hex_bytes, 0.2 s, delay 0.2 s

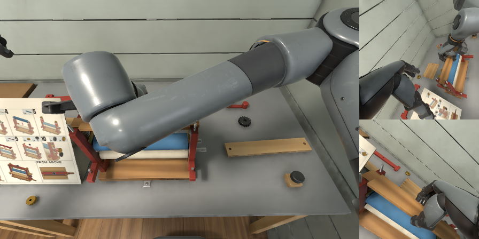R -119 338 280, 1 100 0, -3 0 100, 36, tips 16 17 123, 26 69 124, 6 69 124, -15 69 121. L -349 155 243, 1 100 1, -57 1 -82, 96, tips 17 13 122, 29 -106 123, 6 -107 125, -18 -107 121. Base. Head 0 50. Camera 600, 0 77 64, 100 0 0

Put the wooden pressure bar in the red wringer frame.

8037F5852800800800C847F779783A80C83881C80082281E801820807800800800800800800000800800800800800800800800800800800800800800800800800
